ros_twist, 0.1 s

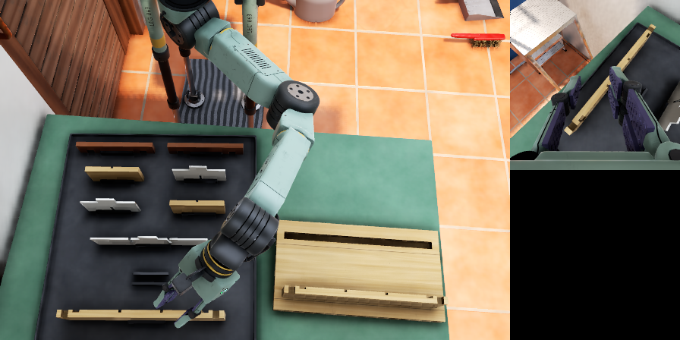R 905 58 183, 47 -51 -72, -74 -67 0, 38. Base. Camera 977 191 1048, -38 -1 -93, -7 100 2

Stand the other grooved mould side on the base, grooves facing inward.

twist: {linear: {x: 0.011, y: -0.107, z: -0.055}, angular: {x: -0.01, y: -0.02, z: -0.70}}
gripper: {position: 0.038}
cmd_vel: {linear: {x: 0.000, y: 0.000}, angular: {z: 0.00}}
